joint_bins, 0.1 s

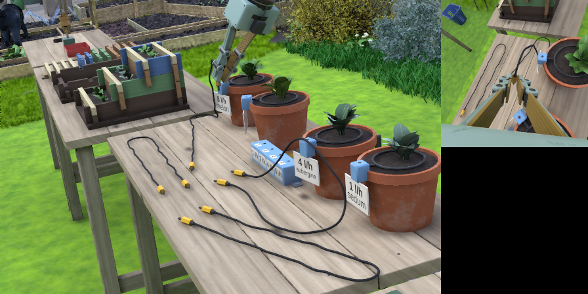R joints 10 41 119 62 -18 3, 824 -239 207, 41 -35 -84, -90 -27 -33, 14. Torso joints 247. Base. Camera 1407 1618 686, -27 -90 -34, -94 32 -12

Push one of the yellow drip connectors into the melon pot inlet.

127 128 131 128 117 121 0 128 128 128 128
